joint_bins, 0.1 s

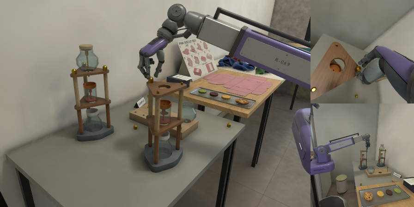R joints 3 108 105 29 -84 -50, 667 66 340, 0 0 -100, 64 77 0, 20, tips 15 30 122, 23 65 123, 6 66 123, -9 31 78, -18 32 70. Torso joints 602. Base. Camera 355 849 587, 32 -86 -40, -93 -36 2

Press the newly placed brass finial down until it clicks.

128 127 127 128 129 128 57 128 128 128 128 128 128 128 128 128 128 128 128 128 128 128 128 128 128 128
